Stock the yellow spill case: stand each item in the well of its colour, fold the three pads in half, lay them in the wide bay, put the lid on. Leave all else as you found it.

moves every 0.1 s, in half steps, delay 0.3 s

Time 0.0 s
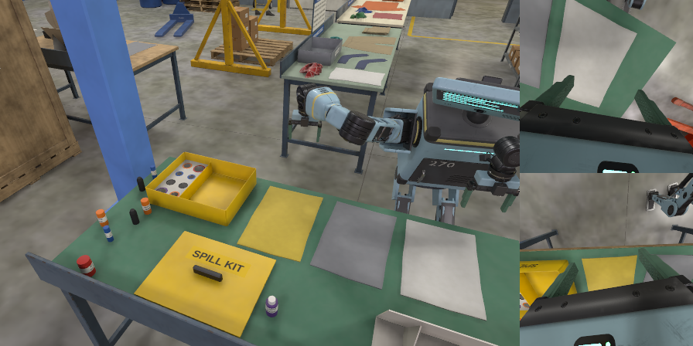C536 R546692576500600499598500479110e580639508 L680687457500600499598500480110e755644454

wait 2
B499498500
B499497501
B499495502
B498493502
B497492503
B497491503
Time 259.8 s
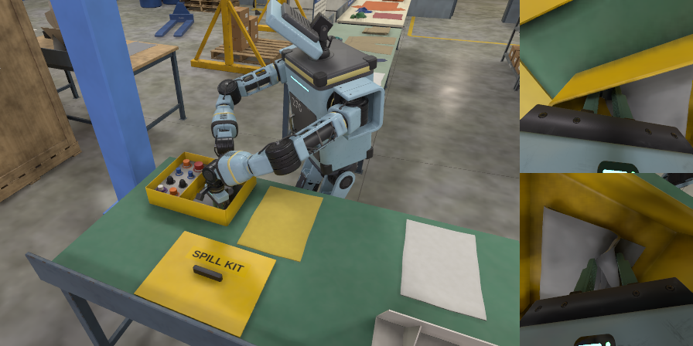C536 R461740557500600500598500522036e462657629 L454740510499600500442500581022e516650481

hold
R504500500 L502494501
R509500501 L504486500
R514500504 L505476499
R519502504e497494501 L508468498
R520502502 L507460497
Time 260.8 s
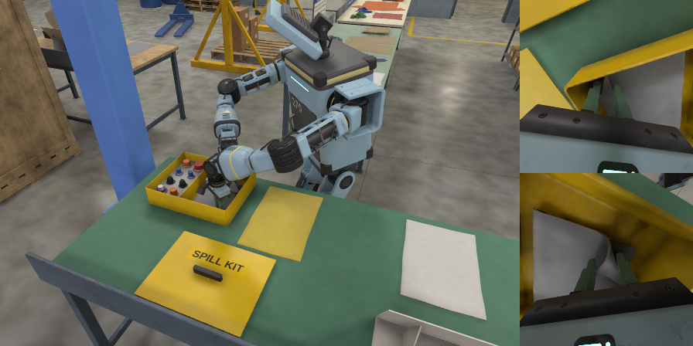C536 R466740558500600500598500522036e462657630 L456731510499600500442500581022e518646478

R522500502 L501450498e504470493
R521502504 L501460498
R517498503 L498466499
R512502503 L500476500
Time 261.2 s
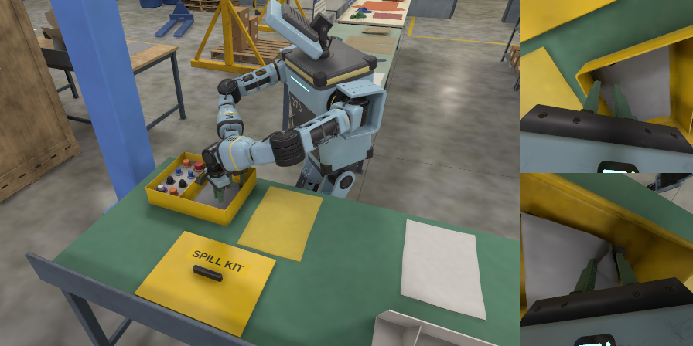C536 R471740558500600500598500522036e462657630 L456720510499600500442500581022e519639476

R509500501 L500484500
L500492500
R503500499
hold
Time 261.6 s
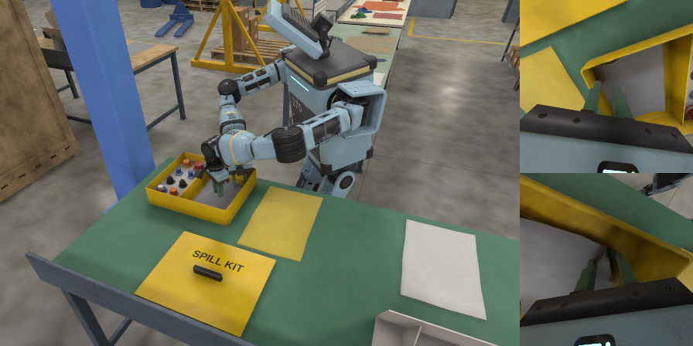C536 R474740559500600500598500522036e462657630 L456713510499600500442500581022e520635475

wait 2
R500498500500500500497
R507496504
R512492507500500500493
R516488508
R517482506
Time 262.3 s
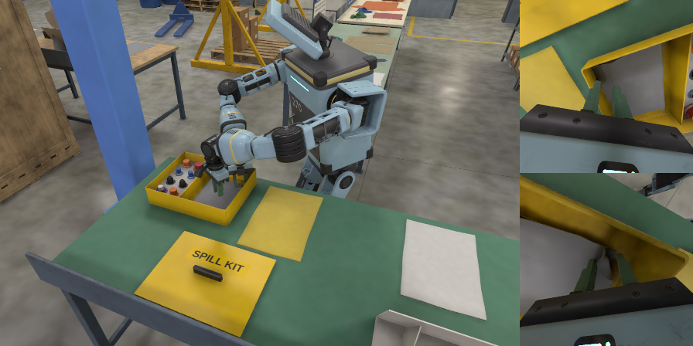C536 R475740559500600500598500522035e462657630 L456712510499600500442500581022e520634475

R513474506
R507464504
R503456499
R500448493
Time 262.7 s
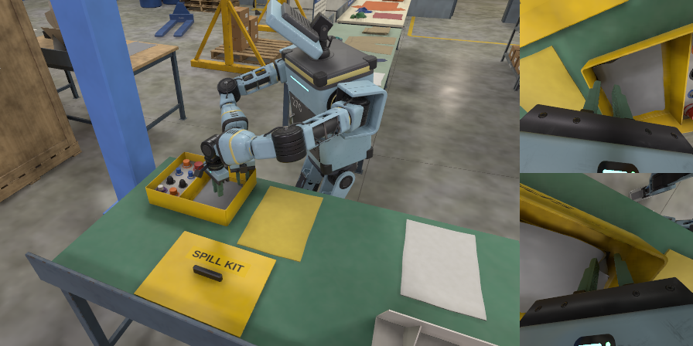C536 R478738560500600500597500522028e462656631 L456712510499600500442500581022e520634475

R495442485e494462491
R492436479
R492436474
R491442476
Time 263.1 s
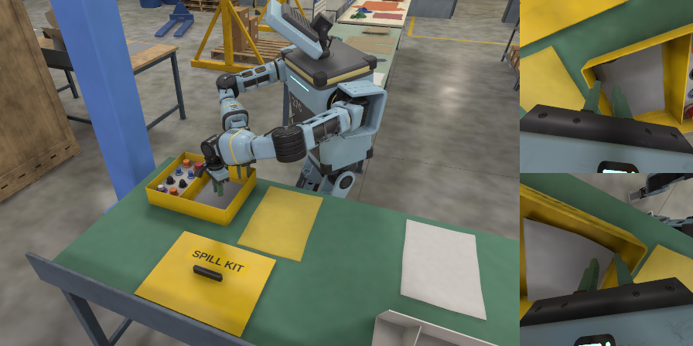C536 R479730561500600500598500522028e460651632 L456712510499600500442500581022e520634475

R493452481
R493460484
R496472488
R498482492
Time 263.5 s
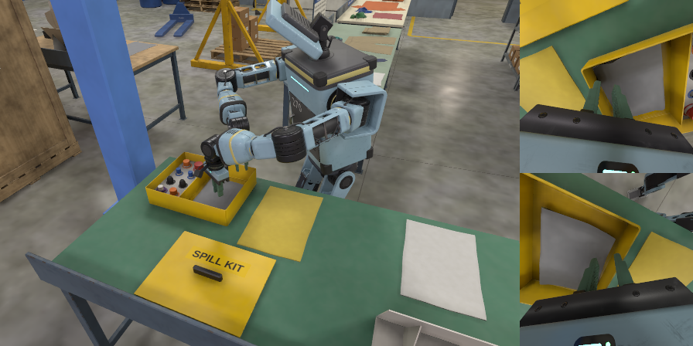C536 R477716556500600500598500522028e460644629 L456712510499600500442500581022e520634474

R498490496
hold
R500500500
hold
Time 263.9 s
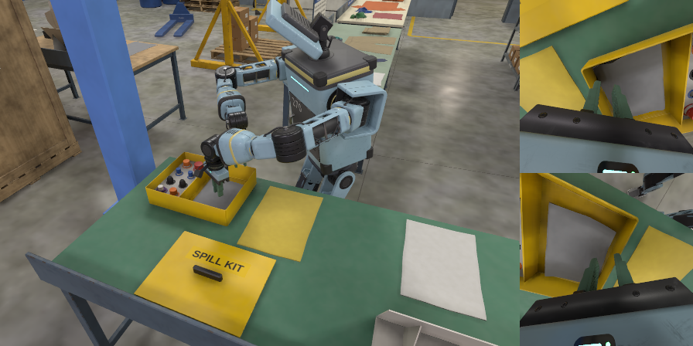C536 R476708553500600500597500522028e460640628 L456712510499600500442500581022e520634474

hold
B500499505
B501497513
B502494523
B502491532
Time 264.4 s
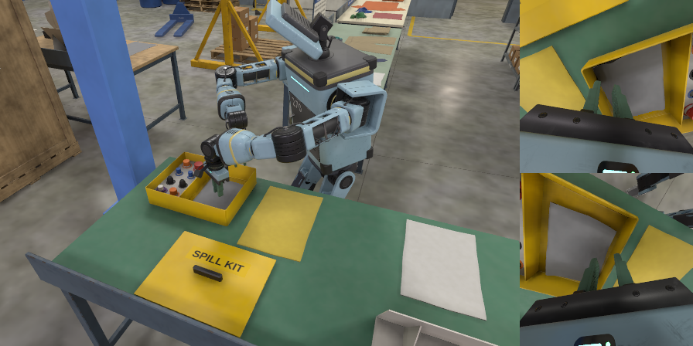C536 R476708553500600500597500522028e460640627 L456712510499600500442500581022e520634474

B503488540
B504487548
B504485556
B504483562
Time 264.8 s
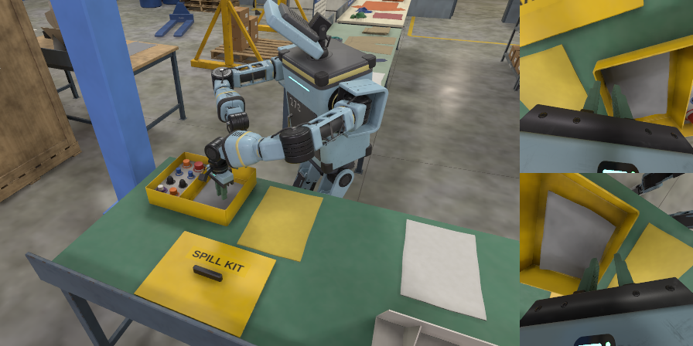C536 R477708548500600500595500530028e456640623 L461712504499600500436500576022e526634474

B505482567
B506481572
B507479576
B507478579
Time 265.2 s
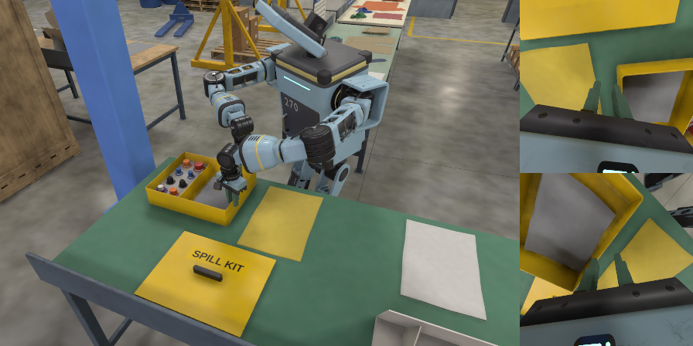C536 R482708540500600500589500546028e449640610 L473712493499600500423500564022e541634475

B507478581
B506478582
B506479581
B507479579
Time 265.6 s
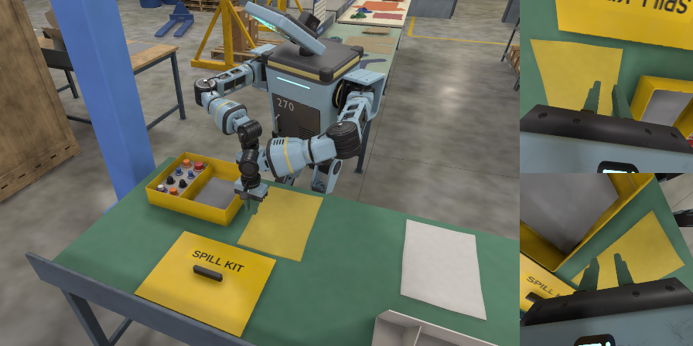C536 R490708529500600500576500565028e441640591 L492712482499600500410500545022e562634480

B507480576
L498500499501500498500 B506480573
B505482568
B504483562
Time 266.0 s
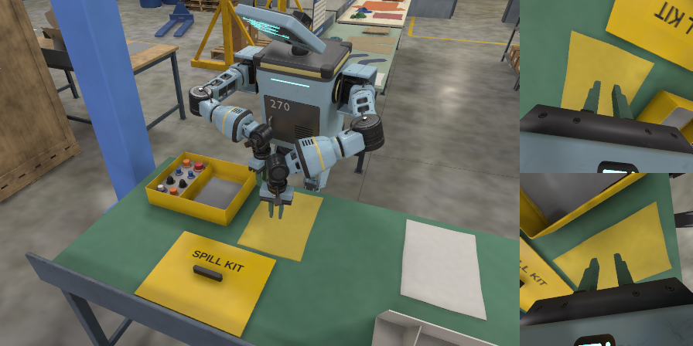C536 R500708522500600500560500580028e439640568 L512712476499600499403500525022e584634490

B504485555
B504487548
B503489540
B502492532
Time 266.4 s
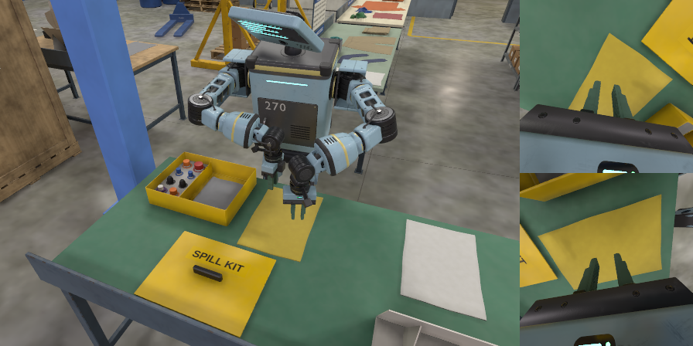C536 R511708516500600500540500592028e441640549 L534712475500600500400500502022e598634503

L502500501 B502494523
B501496513
hold
hold
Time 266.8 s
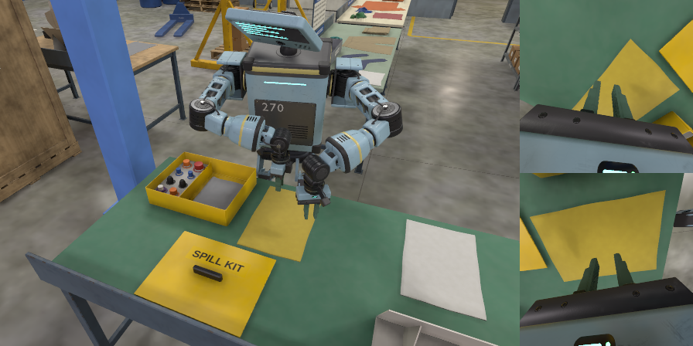C536 R517708514500600500530500596028e444640538 L544712475500600500400500490022e606634512

hold
hold
hold
hold
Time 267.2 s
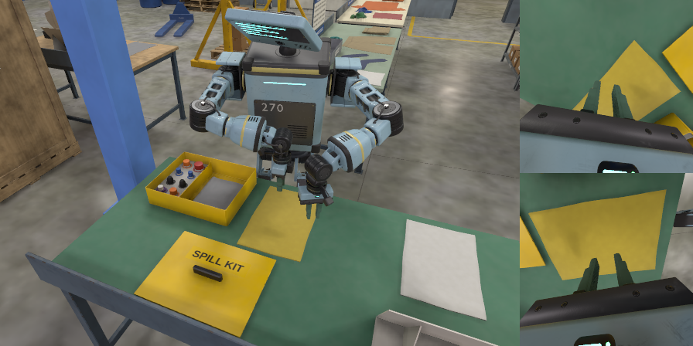C536 R518708514500600500528500596028e445640536 L546712476500600500401500489022e608634514

R498504499 L498502503500496500500
R497506501500500500503 L498506508500492500504
R495510501 L497510512500486500500
R493512500500502500503 L495512516500482500508
R491516499 L493516519500476500500
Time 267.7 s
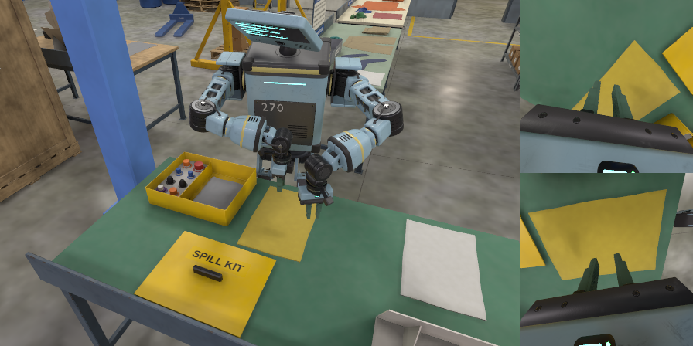C536 R518708514500600500528500596029e445640536 L545713476500600500401500487022e608634514

R489520498500502500504 L492520525500472500505
R488524500 L492524528500468500500
R487528499500502500505 L491524530500466500505
R484532500 L490524529500466500500
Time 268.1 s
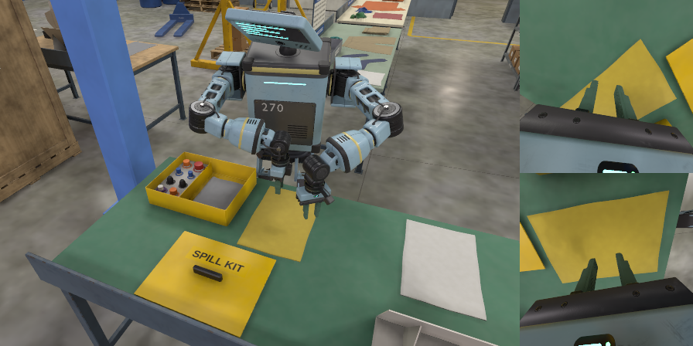C536 R516711514500600500529500596038e444642537 L544716480500600500404500472036e608635514

R482534499500504500506 L490524529500466500505
R481536500 L490524529500466500500
R481538500500504500505 L491524530502466501505
R481536500 L491524530502464501500
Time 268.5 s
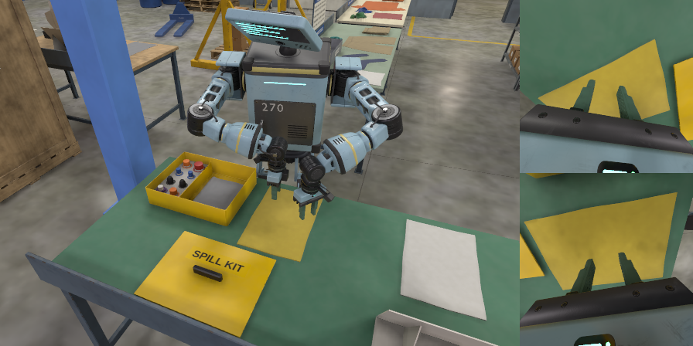C536 R513718514500600500531500595049e442645538 L542721486500600500414500449046e607637514

R484534500498502499504 L491524530500464500505
R485530498498502499500 L490522529500466500500e489506498
R486528501500502500503 L490524529500466500504
R488524500500502500500e496504502 L491522527500468500500
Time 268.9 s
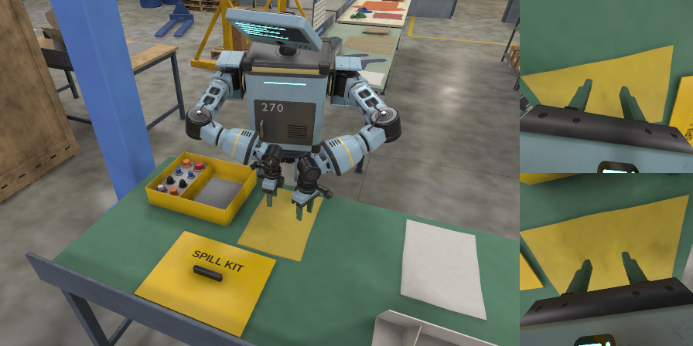C536 R509725514500600501533499594058e439650539 L540726492500600500431500428055e607640514

R491520499 L492522528501470498504
R491516499500502500500 L492516521500474500500
R493514500 L494514517500480500500
R496510500 L497510512500486500500
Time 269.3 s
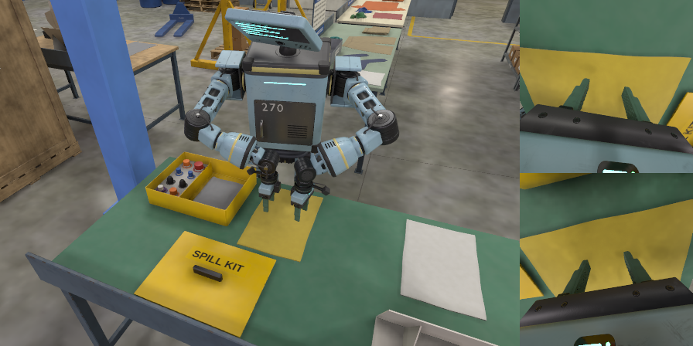C536 R507731514500600500534500594061e438652540 L538731498500600500448500414060e605642514

R496508500499500502503 L498506508500492500500
L498504503500496500500
R500500500500500500500
hold
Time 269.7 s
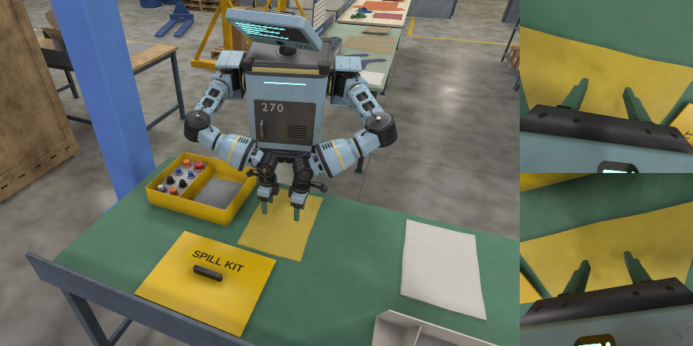C536 R505734513500600500535500594061e437653541 L537734502500600500463500407064e604645514

R500500500
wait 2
R500506500 L501506498
R500514500 L502514497
R502524501 L502526497
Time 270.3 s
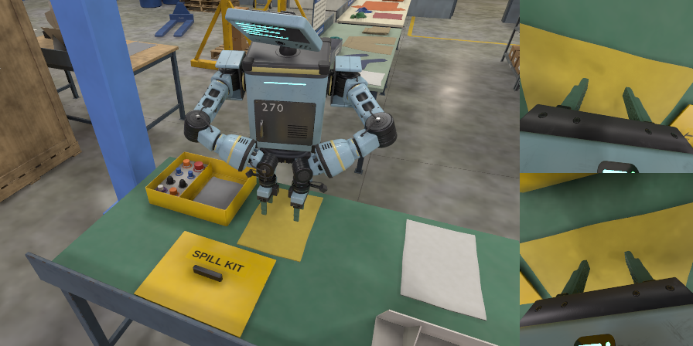C536 R505734513500600500535500594064e437654541 L537734502500600500464500407064e604645514

R502528501 L502530497
R502528501 L502530497
R502524501 L502526497
R502522501 L501522498
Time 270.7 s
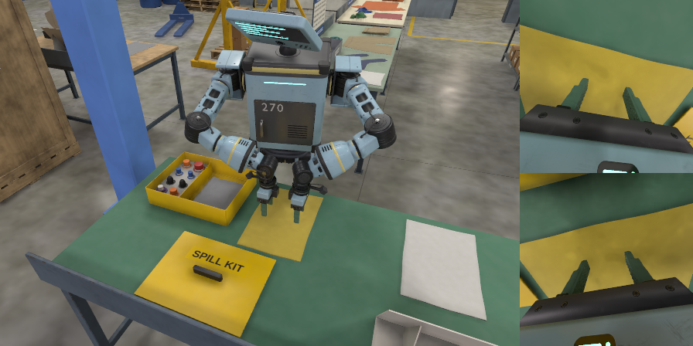C536 R505736513500600500535500594064e438655541 L537736502500600500464500407064e603647514

R500520500 L498520499
R500518500 L500518500
R500514500 L500516500
R500508500500500500497 L500508500
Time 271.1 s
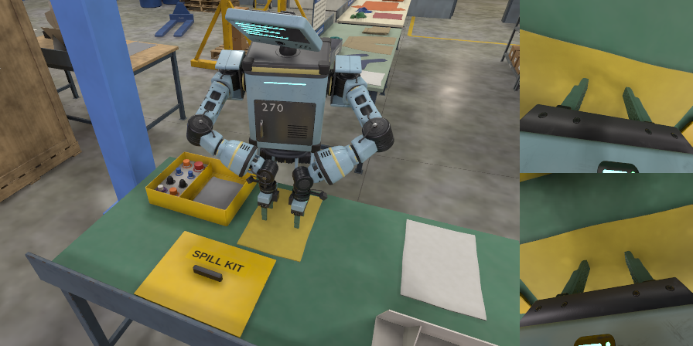C536 R505743513500600500535500594064e439659542 L537743501500600500464500407064e602650514

hold
hold
hold
hold
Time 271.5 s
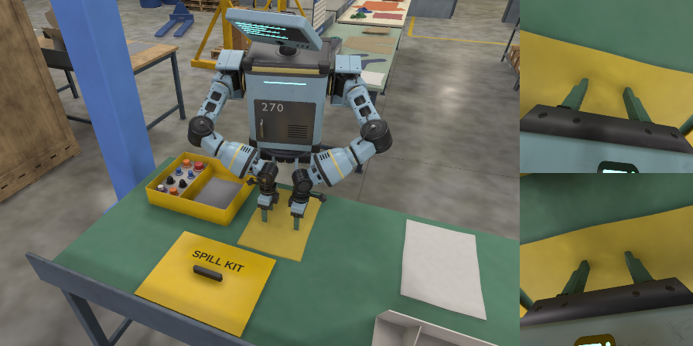C536 R505745513500600500535500594062e440660542 L537745501500600500464500407063e601652515

hold
R500506500500500500496 L500506500502500501495
hold
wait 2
R500506500500500500493 L502506501500500500493
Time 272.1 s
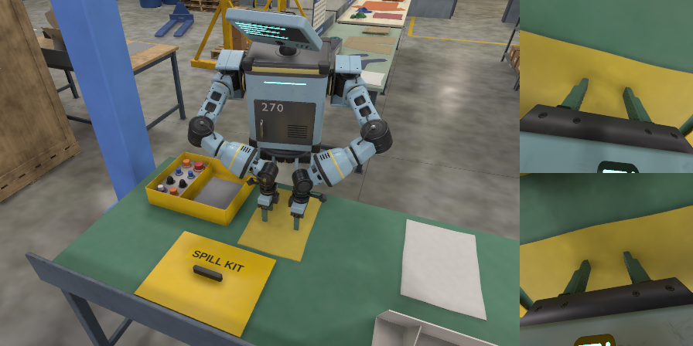C536 R505745513500600500535500594060e440660542 L537745501500600500464500407060e601652515

hold
hold
hold
R498506499500500500493 L502506501500500500493
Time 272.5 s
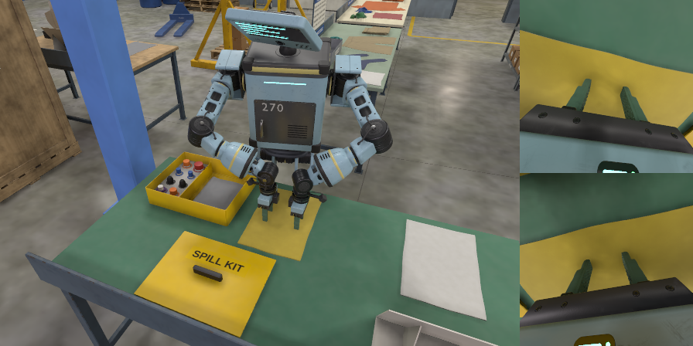C536 R505745513500600500535500594054e440660542 L537745501500600500464500407054e602652515

hold
hold
hold
R498506499502500501493 L502506501501500498494
hold
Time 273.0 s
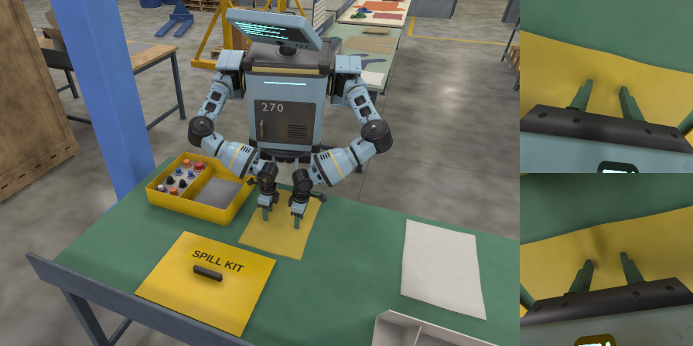C536 R505745513500600499535500594049e440660542 L537745501500600499464499407048e602652515

R499506502500500500500
hold
R499508502500500500494 L501506498502500501493
hold
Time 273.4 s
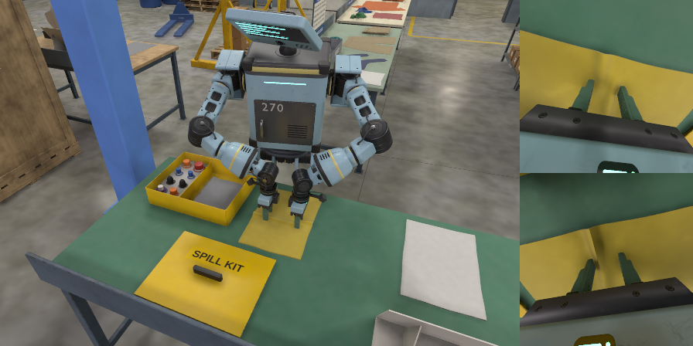C536 R505745513500600500535500594043e440660542 L537745501500600500464500407044e601652515

R498506499
hold
R498506499502500501493 L502506501500500500493
hold
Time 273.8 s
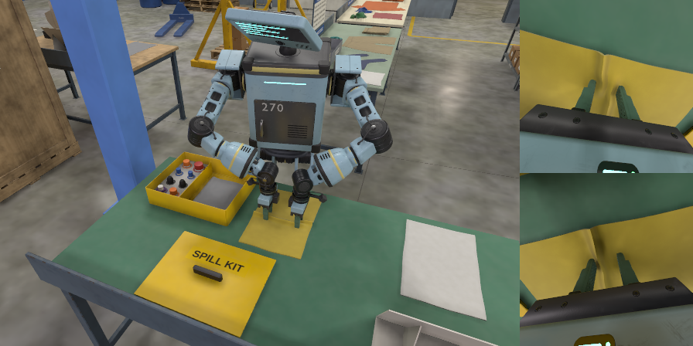C536 R505745514500600499535501594038e440660542 L537745501500600500464500407038e602652515

hold
hold
R499508502500500500493 L503506499500500500494
hold
hold
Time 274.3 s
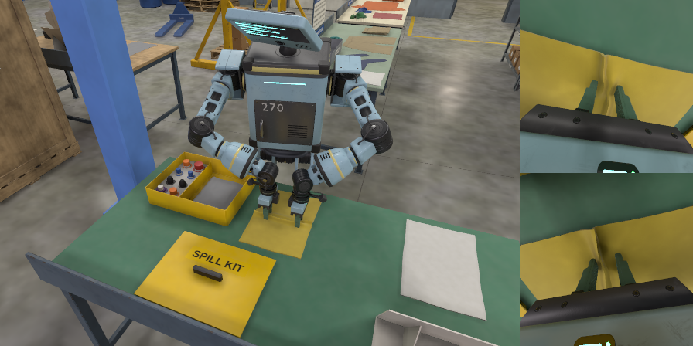C536 R505745513500600500535500594032e440660542 L537745501500600500464500407032e602652515

hold
R499506502501500498494 L501508498501498498493
hold
hold
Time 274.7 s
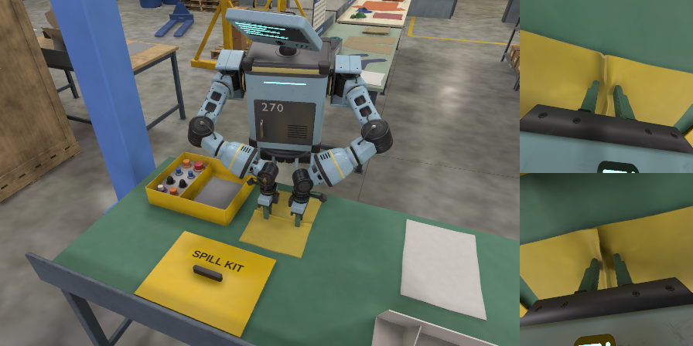C536 R505745513500600500535501594026e440660542 L537745501499600500464500407027e602652515

R499508502502500501500
R499508502502500501493 L503506499500500500493
hold
hold
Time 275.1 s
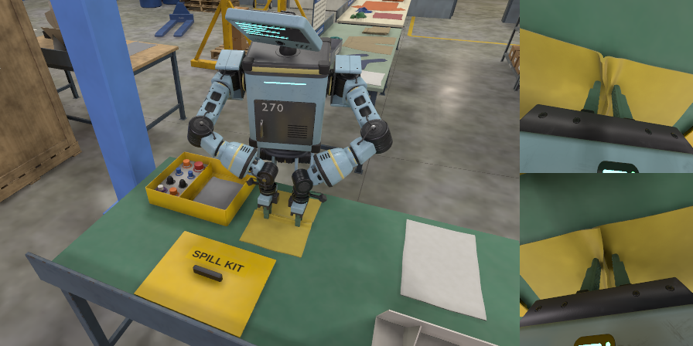C536 R505745513501600499535500594022e440660542 L537745501500600500465500406021e602652515

hold
R499506502502500501493 L503508499498500499494
hold
R498508503500500500495 L503506499500500500496
hold
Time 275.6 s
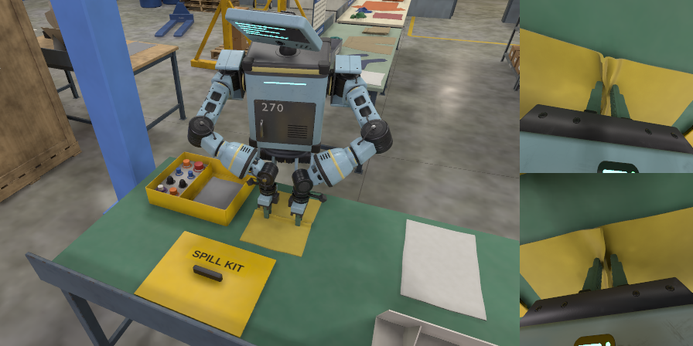C536 R505745513500600500535500594017e440660542 L537745501500600500465500406016e602652515

L503508499501500498497
R498508503502500501495
hold
hold
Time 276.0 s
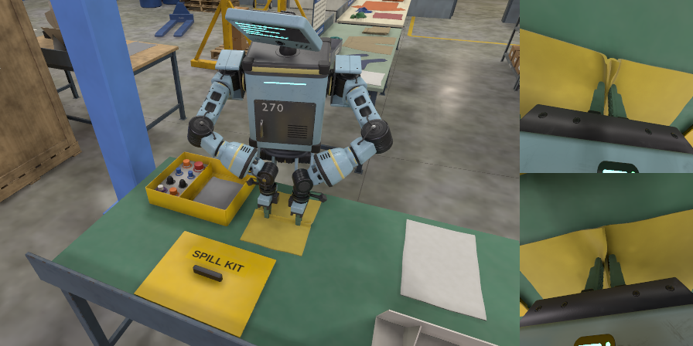C536 R505745513500600499535501594012e440660542 L537745501499600500465500406009e602652515

R498506503 L503506499500500500497
R499500502503502499496 L503500499
R499492502 L503492499
R499482502502500501497 L503480499
R499472502 L501470498e505474496
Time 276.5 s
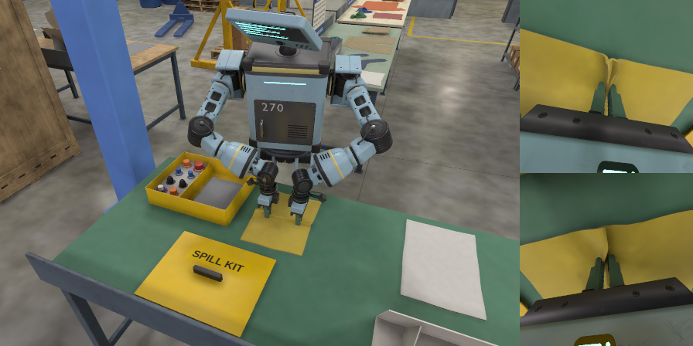C536 R505745513500600499535501594010e440660542 L537745501500600500465500406007e602652515

R499464502e493474496 L503466499
R499464502e493472496 L502464501
R498462499500500500500 L501462498
R500464500 L503464499
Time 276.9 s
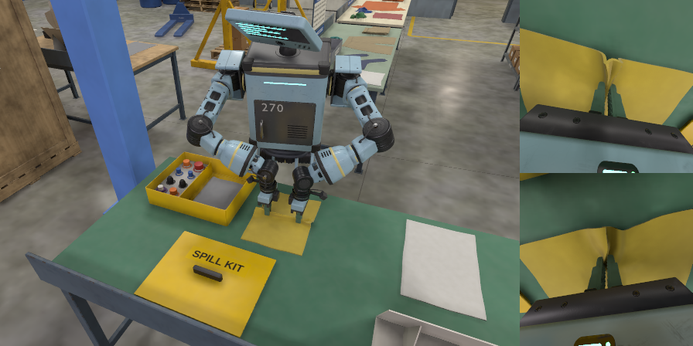C536 R505741513500600500535500594006e439658542 L537741501500600500465500406007e603649514

R500466500 L503466499
R497472501 L500470500
R497478501 L500478500
R499484502 L502486501
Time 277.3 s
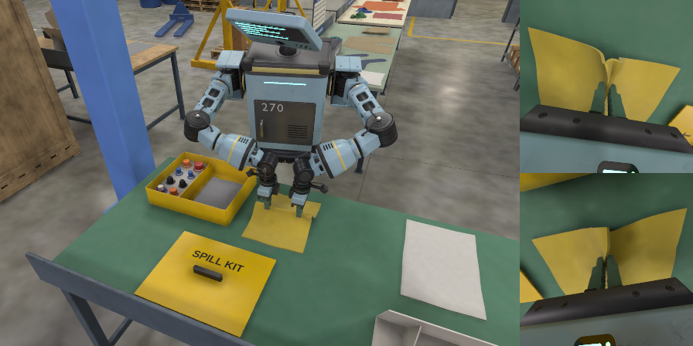C536 R505732513501600500535500594006e437653541 L537733501500600500465500406007e604644514

R500492500 L503492499
hold
hold
hold
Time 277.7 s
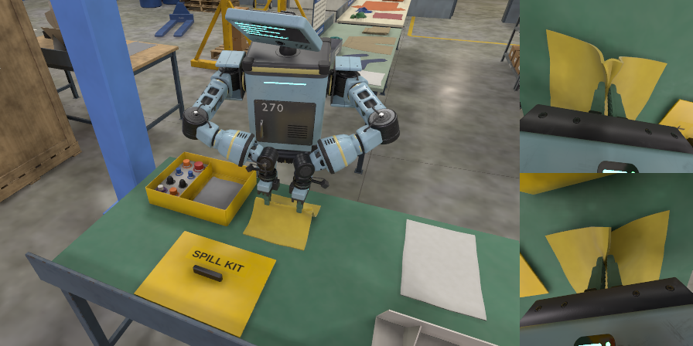C536 R505727513500600500535500594006e436650541 L537728501500600500465500406007e606641514

R499494502 L502494501
R501486503500502500500 L502486501500502500500
R501476503500504500500 L501476498498504499500
R502470504502504501500 L502470497499504497500
R502458504502504501500 L502458497501504498500
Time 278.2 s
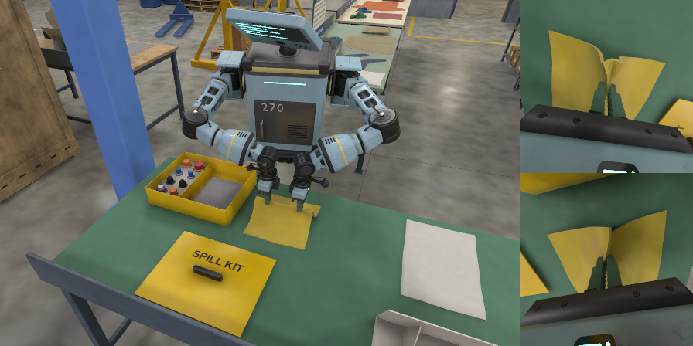C536 R505726513500600500535500594006e436650541 L537727501500600500465500406007e606641514

R504452505500506500500 L503452499500506500500
R503448507500506500500e497466498 L503448499500506500500
R503446507502506501500 L503446499500506500500
R503446507502506501500 L503444499501506498500
